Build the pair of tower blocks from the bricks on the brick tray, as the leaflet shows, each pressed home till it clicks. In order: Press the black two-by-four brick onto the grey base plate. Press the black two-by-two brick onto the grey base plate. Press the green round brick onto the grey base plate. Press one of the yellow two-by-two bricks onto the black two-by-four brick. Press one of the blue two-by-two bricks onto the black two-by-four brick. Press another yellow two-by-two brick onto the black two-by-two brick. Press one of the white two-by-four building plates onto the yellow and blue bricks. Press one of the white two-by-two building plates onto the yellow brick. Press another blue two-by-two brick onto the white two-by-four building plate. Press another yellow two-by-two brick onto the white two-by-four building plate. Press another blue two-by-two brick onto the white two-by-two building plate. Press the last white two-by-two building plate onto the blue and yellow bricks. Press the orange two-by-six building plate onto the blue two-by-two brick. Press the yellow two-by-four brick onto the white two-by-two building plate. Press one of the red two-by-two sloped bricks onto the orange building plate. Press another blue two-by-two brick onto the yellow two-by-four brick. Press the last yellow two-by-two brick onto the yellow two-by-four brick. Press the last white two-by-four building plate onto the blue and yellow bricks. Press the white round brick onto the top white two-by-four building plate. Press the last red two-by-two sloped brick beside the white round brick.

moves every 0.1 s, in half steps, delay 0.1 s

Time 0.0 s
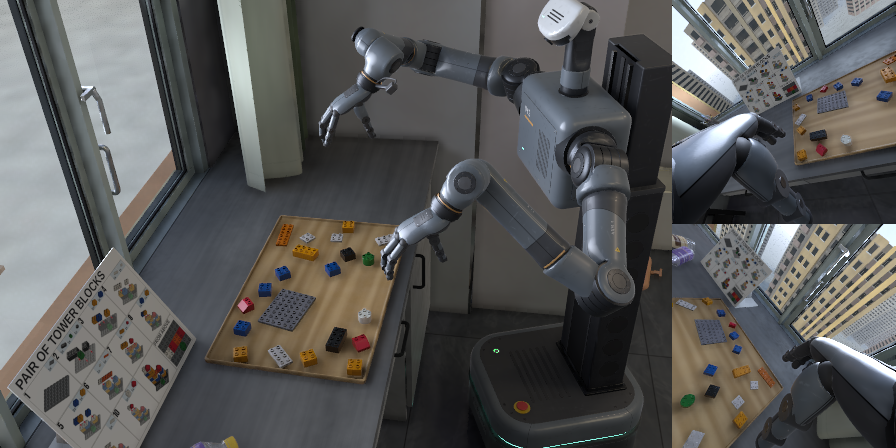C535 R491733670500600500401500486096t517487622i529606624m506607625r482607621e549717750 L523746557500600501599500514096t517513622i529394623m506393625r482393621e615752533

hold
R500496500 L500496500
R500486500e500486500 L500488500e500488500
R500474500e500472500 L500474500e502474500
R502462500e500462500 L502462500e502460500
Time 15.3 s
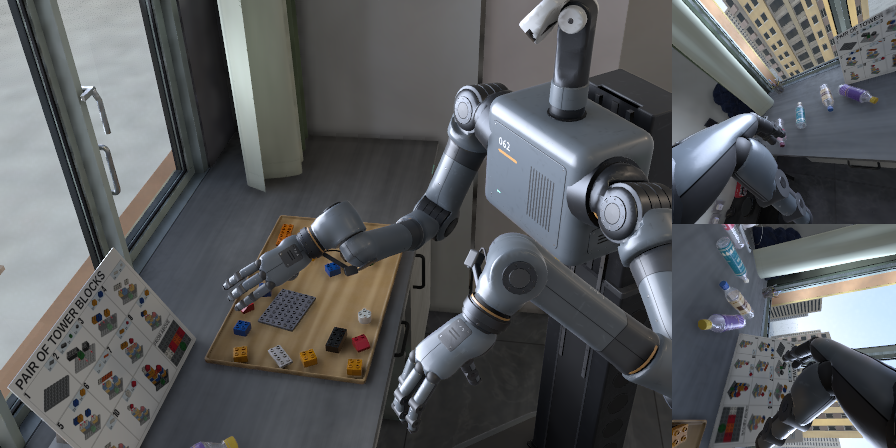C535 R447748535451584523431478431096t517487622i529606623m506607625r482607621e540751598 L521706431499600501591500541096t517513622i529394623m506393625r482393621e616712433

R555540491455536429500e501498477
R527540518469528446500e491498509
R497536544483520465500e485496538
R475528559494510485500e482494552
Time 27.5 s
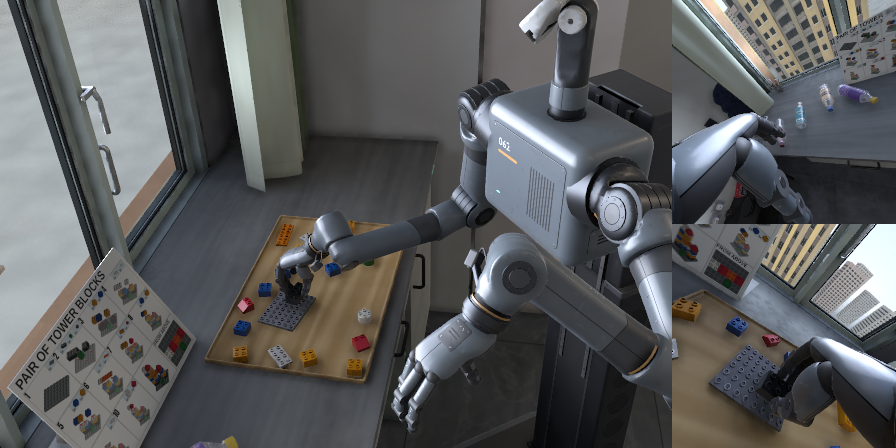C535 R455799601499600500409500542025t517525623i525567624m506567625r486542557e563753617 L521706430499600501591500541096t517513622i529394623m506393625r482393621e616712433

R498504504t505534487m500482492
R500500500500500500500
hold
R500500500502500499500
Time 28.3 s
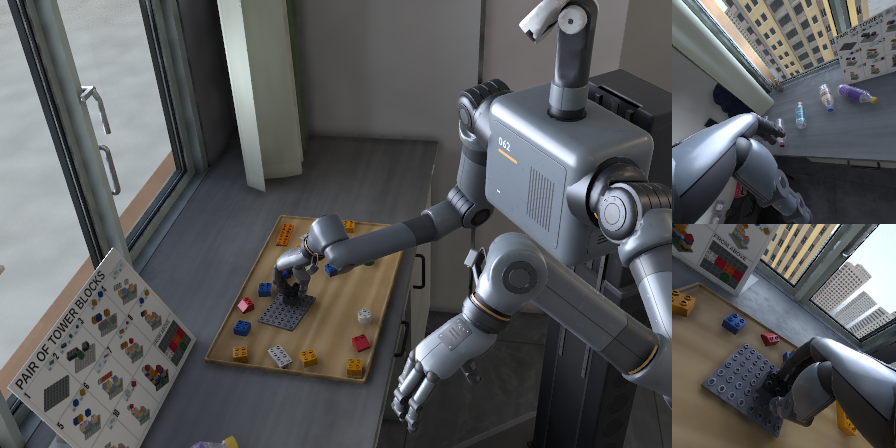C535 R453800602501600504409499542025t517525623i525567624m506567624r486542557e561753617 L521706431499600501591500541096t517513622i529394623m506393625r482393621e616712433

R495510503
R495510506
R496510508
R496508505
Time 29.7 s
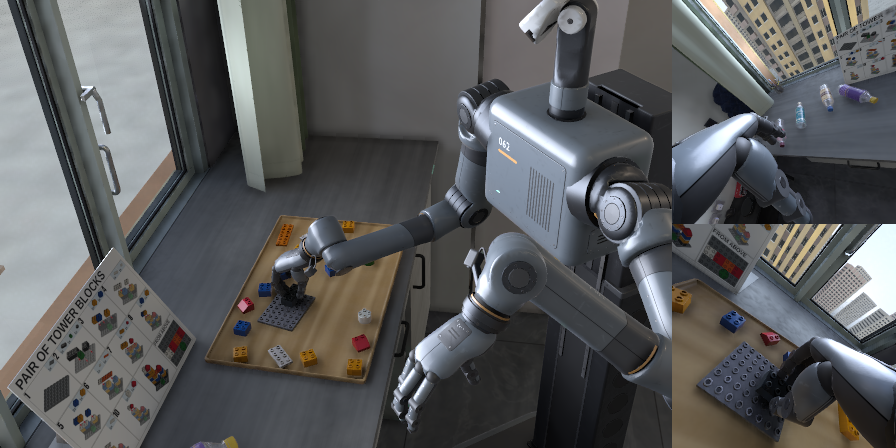C535 R452802603501600504409499541025t517525623i525567624m506567624r486542557e560753617 L521706431499600501591500541096t517513622i529394623m506393625r482393621e616712433

R496508505
R496506505
R498504504
hold
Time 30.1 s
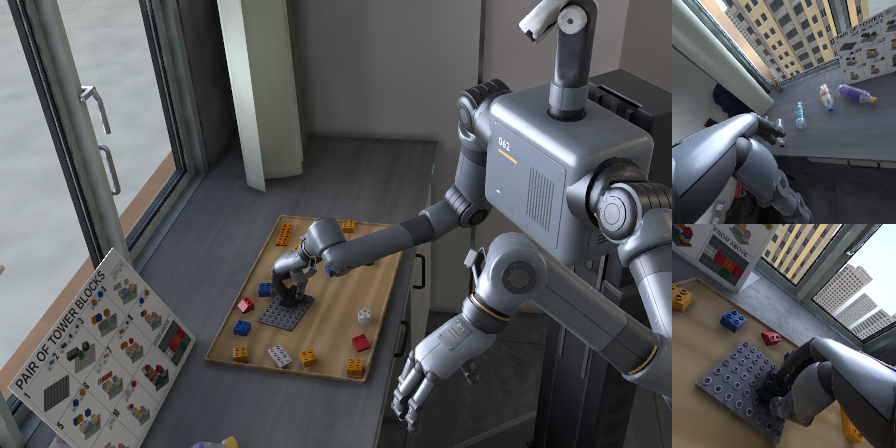C535 R451803603500600504409499540025t517525623i525567624m506567624r486542557e559753617 L521706431499600501591500541096t517513622i529394623m506393625r482393621e616712433

hold
hold
R500512500
R502522499
R502532499
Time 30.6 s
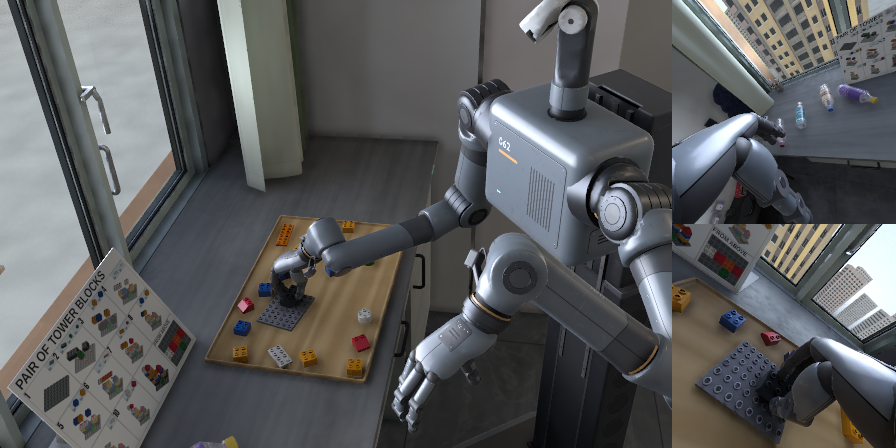C535 R451803603500600504409499541025t517525623i525567624m506567624r486542557e559753617 L521706431499600501591500541096t517513622i529394623m506393625r482393621e616712433

R502540499
R502536499
hold
hold
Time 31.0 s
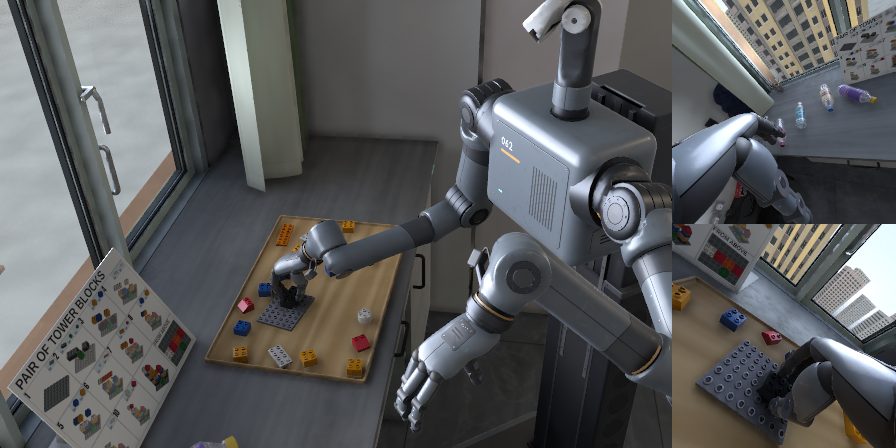C535 R451805603499600504409498541025t517525623i525567624m506566624r486542557e559753617 L522706431499600501591501541096t517513622i529394623m506393625r482393621e616712433

hold
R503522500t502518495i499491498m500491497
R503510500t500501500i500500501m500499500
R503504500t500499500i500501500m500501500
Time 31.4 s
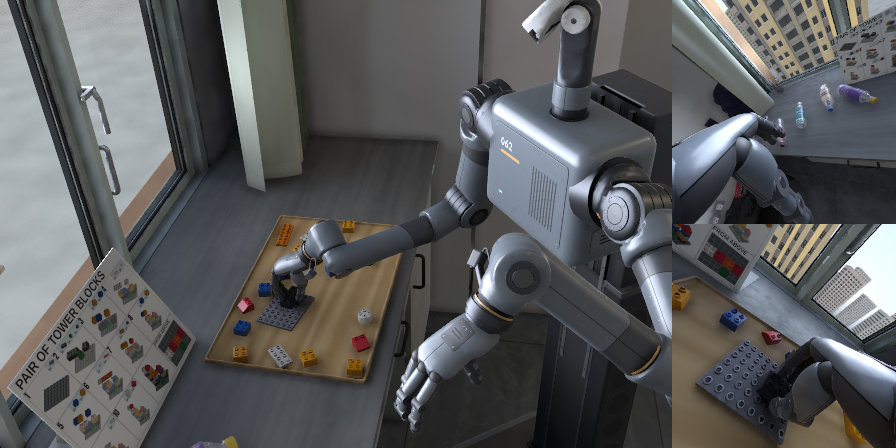C535 R451805603500600504409499541026t517524623i525568625m506567624r486542557e559753617 L521706431499600501591500541096t517513622i529394623m506393625r482393621e616712433

R503498500t500499500i500501500m500501500
Rt500499500i500502499m500502500
R502494499t500498500i500502500m500502500
R504476502t500492500i501508500m500509500r500499504
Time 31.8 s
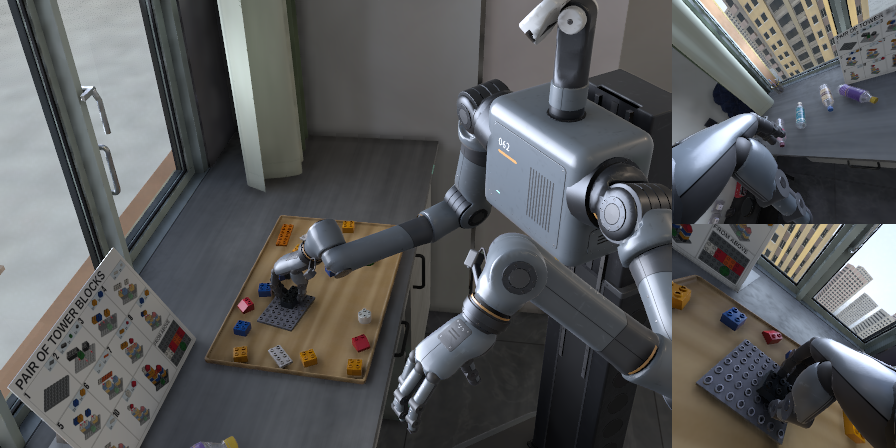C535 R451804603501600504409499541031t517522624i526570624m506570624r486542557e560753617 L521706431499600501591500541096t517513622i529394623m506393625r482393621e616712433

R510458510500504500500t500491500i501509500m500510500r500499505
R527458535500516500500t500494500m500507500r500499505e522496511
R547470557499528498500r500499505e540496511
R559482573497534500500r500499505e549492524
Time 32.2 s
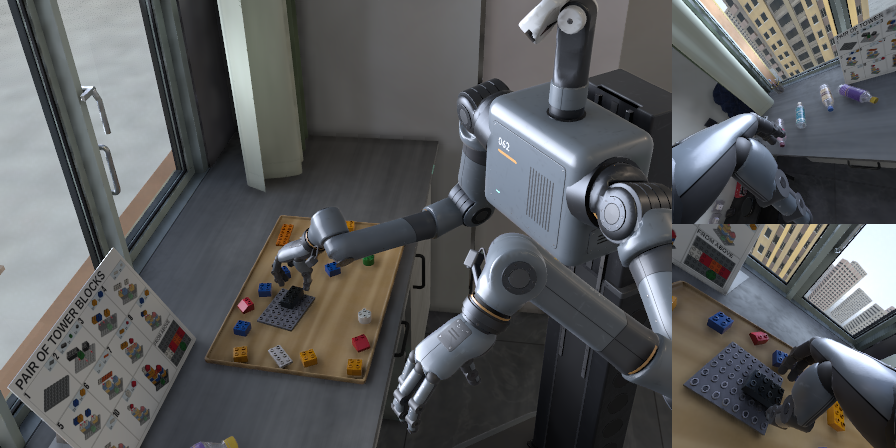C535 R457796610501600503414499550048t516514624i526579624m506579624r487541563e565753619 L521706430499600501591500541096t517513622i529394623m506393625r482393621e616712433

R562492578498536501500e552490532
R564498580498538501500e552490522
R563502578498538501500t500501500r500500501e551490510
R564506577499538498500e547484525
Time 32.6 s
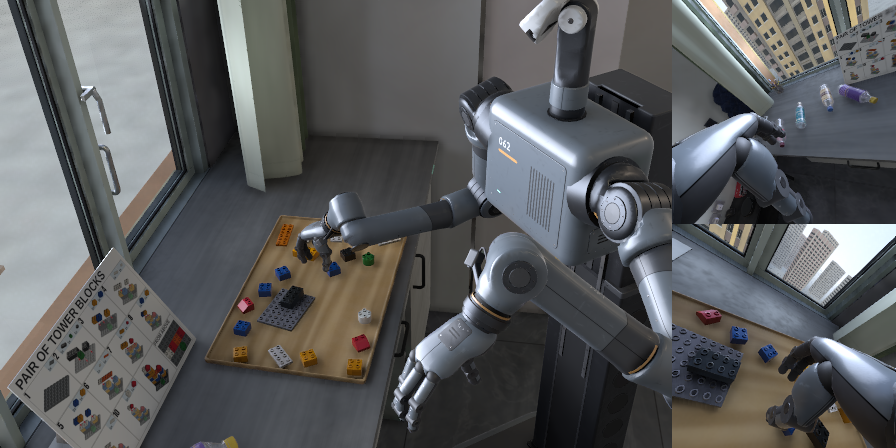C535 R471795627500600501431499572048t516514624i526579624m506579624r487540566e576751623 L521706431499600501591500541096t517513622i529394623m506393625r482393621e616712433

R563508575499536498500e544482525
R555508571498532501500e541486510
R549512563498528501500e535486512
R539516548500524500500e523484523
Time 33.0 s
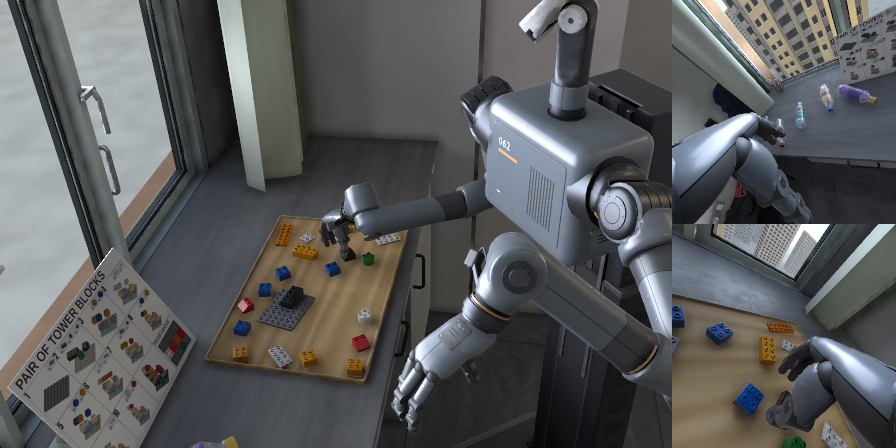C535 R483797642500600500450500587048t516514624i526579624m506579624r487540567e585747627 L521706431499600501591500541096t517513622i529394623m506393625r482393621e616712433

R530516535500518500500e515488518
R515510518
hold
hold
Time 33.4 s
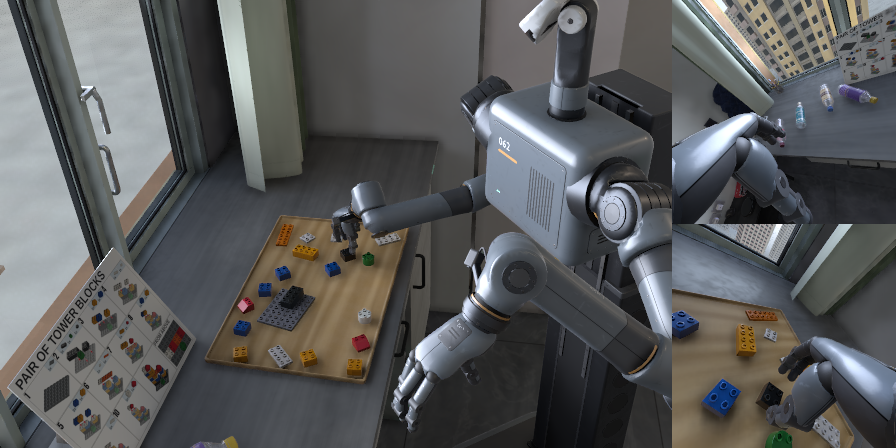C535 R487799647500600500457500590048t516514624i526579624m506579624r487540567e588745630 L521706431499600501591500541096t517513622i529394623m506393625r482393621e616712433

hold
hold
R500512500502502499500t500503500i500497500m500498500
R500522500502504499500t500505500i500495500m500496500
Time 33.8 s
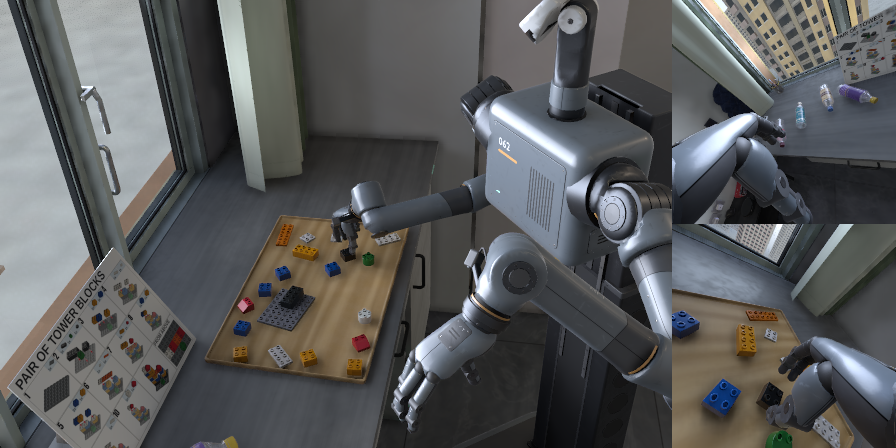C535 R487800647500600500458500591047t516515624i526579624m506578624r487540567e587746629 L521706431499600501591500541096t517513622i529394623m506393625r482393621e616712433

R500526500t500505500m500496500
R500522500t500504500i500496500m500496500
R500518500t500504500i500496500m500496500
R500512500t500504500i500496500m500496500
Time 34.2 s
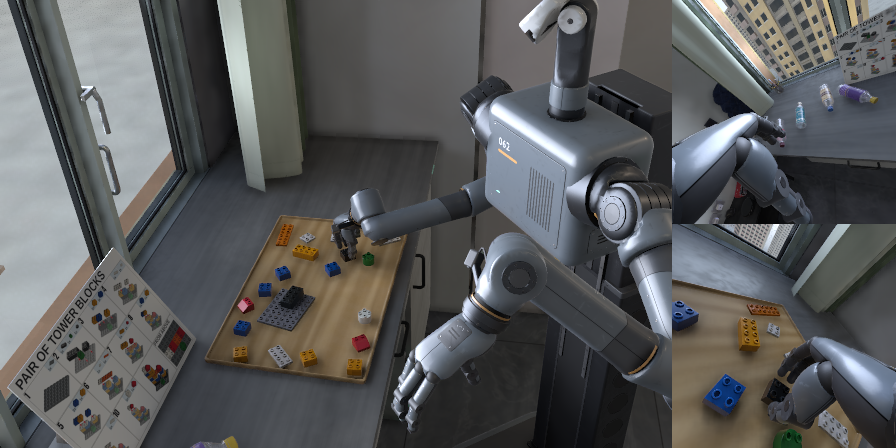C535 R487804647500600501459499591036t517520624i526573624m506573624r487540567e587746628 L521706431499600501591500541096t517513622i529394623m506393625r482393621e616712433

Rt500504500i500496500m500496500
Rt500504500i500496500m500496500
Rt500504500i500496500m500496500
R499496498t500501500i500501500m500501500
R497476495t501514496i500495498m500495498r500500499
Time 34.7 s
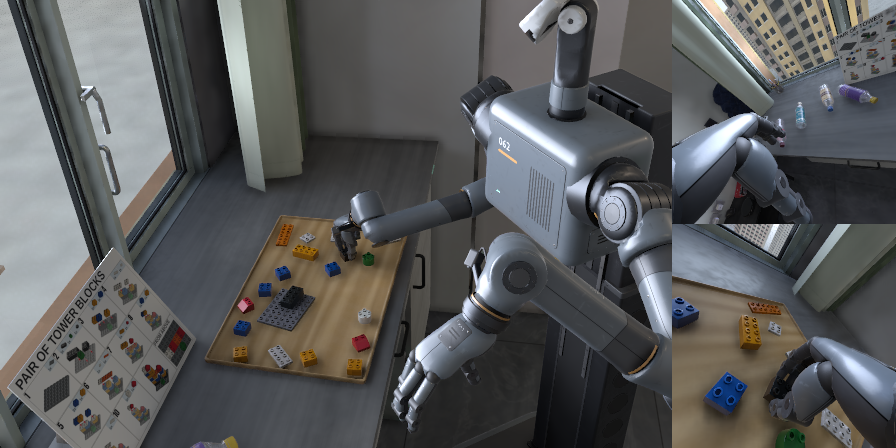C535 R487805647500600501459499591029t516523624i525569625m506569625r487540567e587746628 L521706431499600501591500541096t517513622i529394623m506393625r482393621e616712433

R492454489500496500500t503527492i499488497m500489496r500500497
R476446463500488500500t504533487i499483495m500484494
R459448436500480500500r500500497e467506506
R445458419500474500500t504532488i499482495m500483494r500500497e453510503
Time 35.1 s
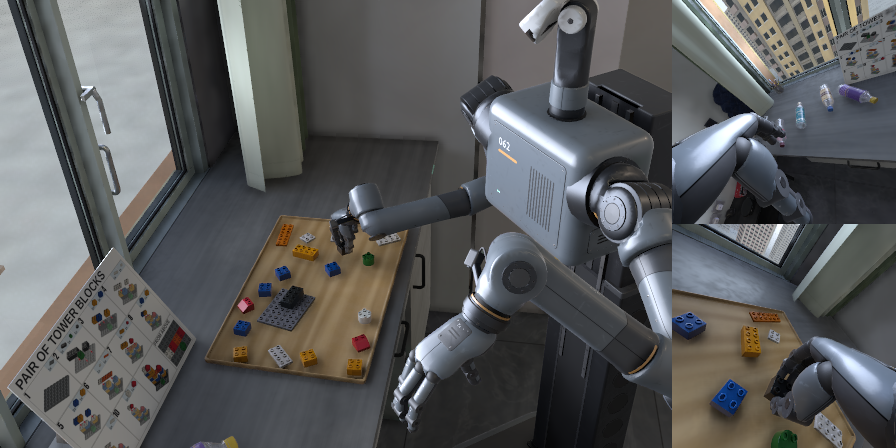C535 R483796641500600500454499589025t517527623i526569624m506569624r487540564e583747629 L521706431499600501591500541096t517513622i529394623m506393625r482393621e616712433

R442472414499472498500r500500497e446512496
R439480411500472500500r500500497e441514493
R439484406500472500500e439512489
R439490406500470500500r500501497
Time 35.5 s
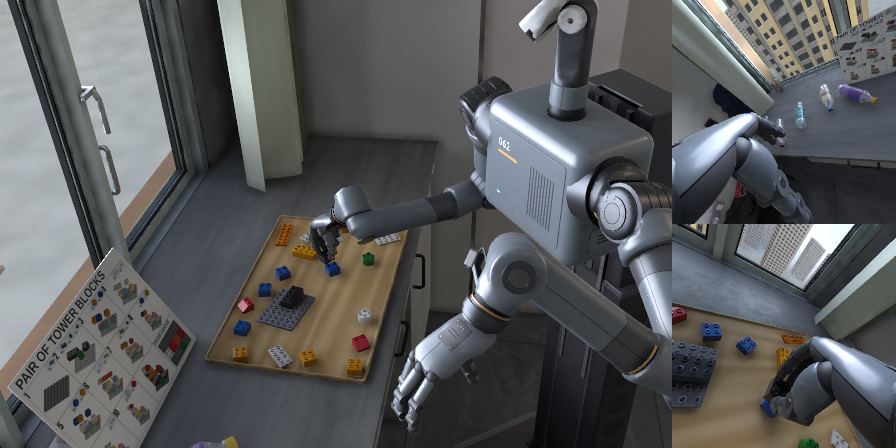C535 R471790622500600501437500577025t516527623i525568625m506568624r487540560e571750627 L521706431499600501591500541096t517513622i529394623m506393625r482393621e616712433

R437494407500470500500
R438502409498472501500
R440506408498472501500r500501499
R441514409498472501500
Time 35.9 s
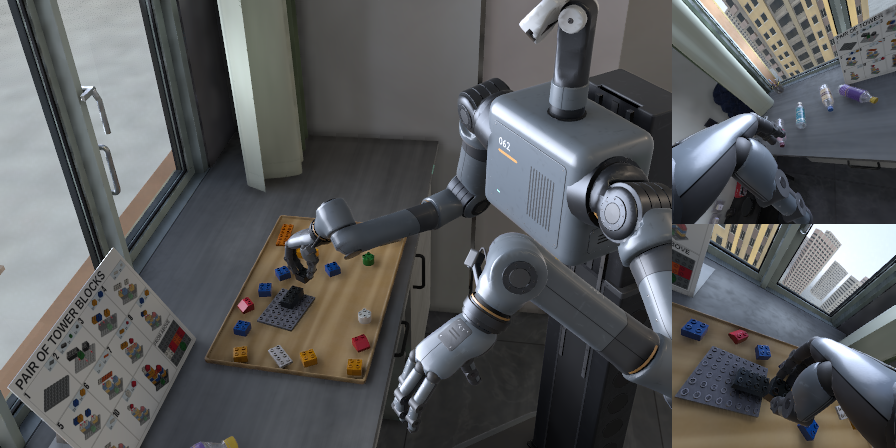C535 R457790602500600501422500562025t516527623i525568625m506568624r487541558e557751622 L521706431499600501591500541096t517513622i529394623m506393625r482393621e616712433

R442520414498472501500e439498477
R453532430500478500500
R464540449500484500500
R478540476498490501500
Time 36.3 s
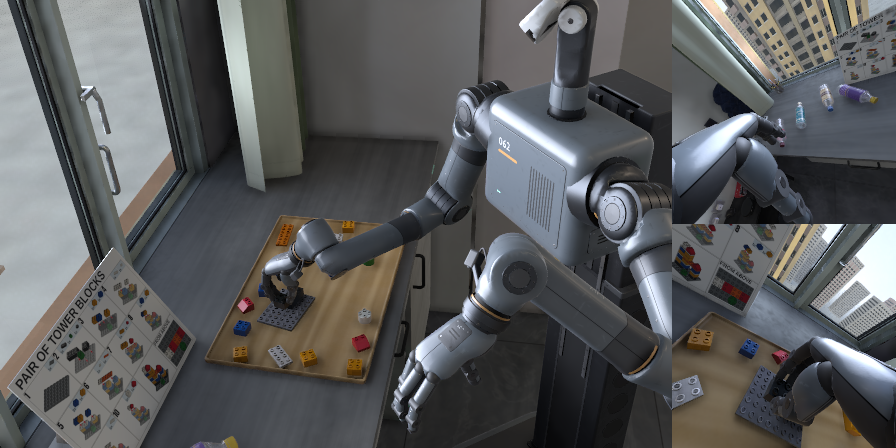C535 R446795586501600501412500547025t516527623i525568625m506568624r487542557e546751616 L521706431499600501591500541096t517513622i529394623m506393625r482393621e616712433

R487532499
R496518508
hold
hold
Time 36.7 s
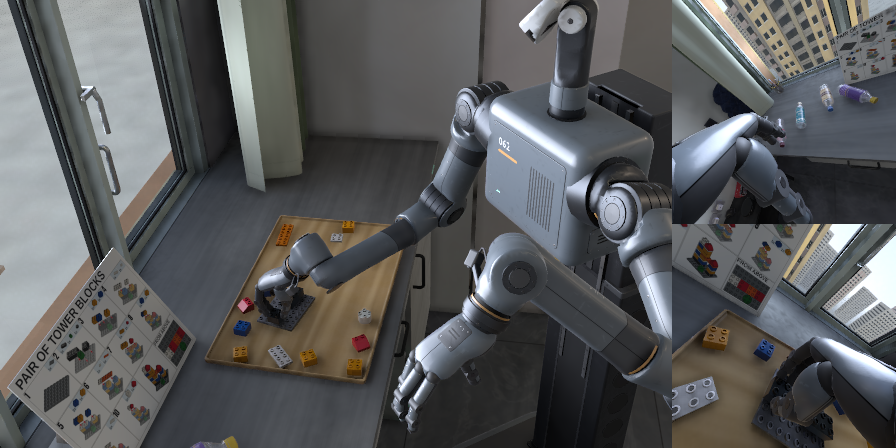C535 R443801584500600500410500544025t516527623i525568625m506568624r487542557e545751616 L521706431499600501591500541096t517513622i529394623m506393625r482393621e616712433

R500500500
hold
R502502503500500503500
R503504505501498504500
R502506506
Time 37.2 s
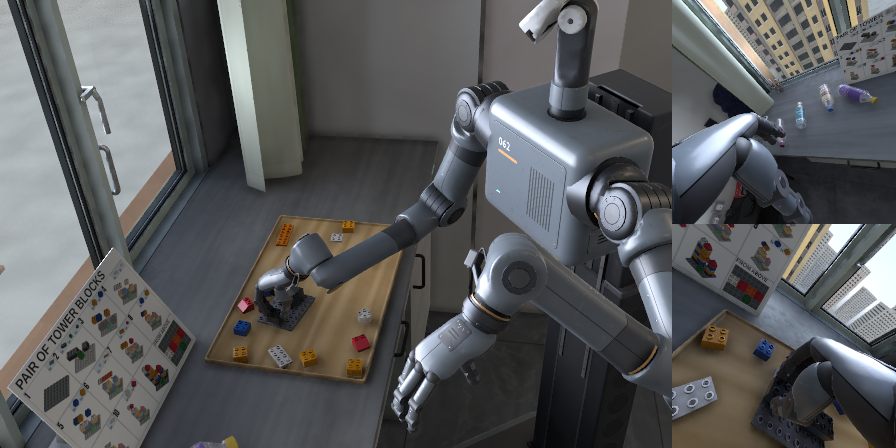C535 R443801585499600500410499544025t516527623i525568625m506568624r487542557e546751617 L521706431499600501591500541096t517513622i529394623m506393625r482393621e616712433

R499508508498500501500
R496508508
R496508505
hold
